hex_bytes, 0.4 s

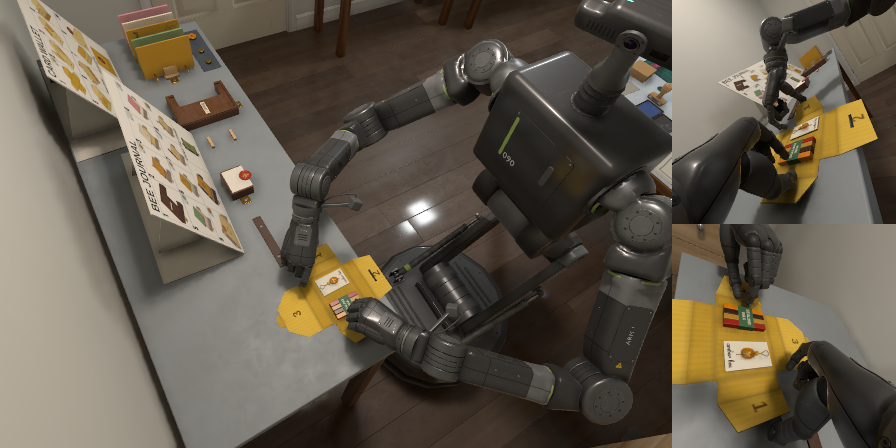R 12 925 464, 0 100 0, -14 0 -99, 40, tips 15 9 115, 15 84 116, 6 44 74, -10 40 66, -21 39 60. L 131 914 346, -38 88 28, 71 47 -52, 8, tips 15 -30 124, 15 -63 125, 6 -44 74, -10 -40 66, -21 -39 60. Base. Camera 1738, 7 84 54, 100 -9 0

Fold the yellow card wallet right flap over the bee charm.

8918B97488907F07EB959800800800800800800800800800800800800800800800800800800800800800DD3800800800800800800800800800800800800800800800800800800
